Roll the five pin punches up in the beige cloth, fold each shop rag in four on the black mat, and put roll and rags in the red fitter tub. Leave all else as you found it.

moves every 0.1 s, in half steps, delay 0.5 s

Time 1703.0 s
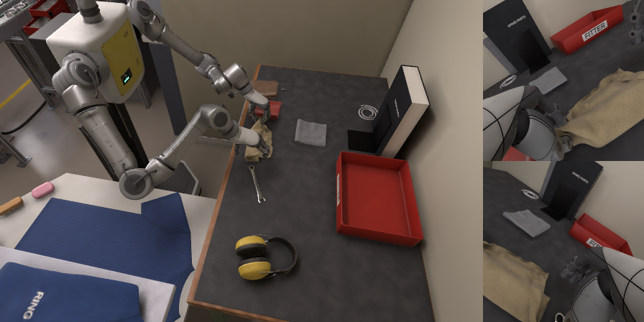C551 R508703425505599509599497488089t510498634i525603636m506603636r489604632e411690381 L519715479499599487404503527000t518453631i524437635m506438634r489441631e456699566

Lt501483493r500501500
Lt501483493m500506498
Rt500499500i500501500 Lt501483493
R499500503t500503500i500497500m500496500r500497500 Lt501483493
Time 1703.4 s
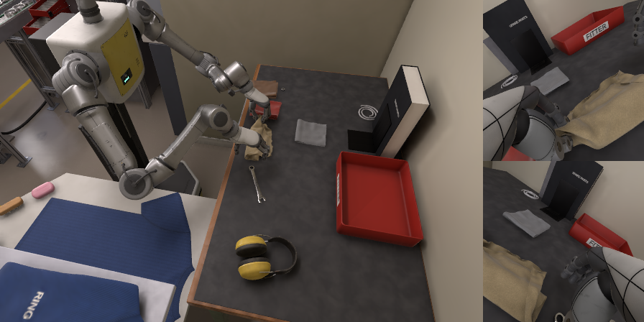C551 R508703425505599509599497488089t510498634i525603636m506603636r489604632e411690381 L519714481499599486404503527000t518453632i525438635m506438634r489441631e456700567

R498502505t501504500r500496500 Lt501482492r500501500
R499504507m500496500 Lt501482492i497515494m500507497
R500504509t500499500i500501500m501500500 Lt501482492
R500506509t500506500i500497500m500498499 Lt501482492
R500506509t500501500i500499500m500499500 Lt501482492
R500508509t500503500i500499500m500499500 Lt501482492
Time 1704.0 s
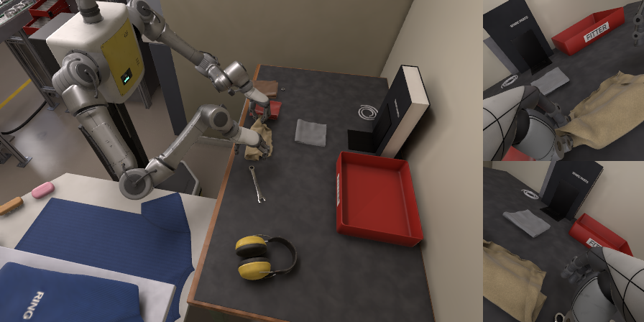C551 R508704426504599509599497488084t510501634i525601636m506601636r489601632e411690381 L519714481499599486404503527000t518453632i525438635m506438635r489443631e456700567

R500508509t500498500i500500499 Lt501482492
R500506509t500499500i500499500 Lt501482492
R500506509 Lt501482492
R500508509 Lt501482492
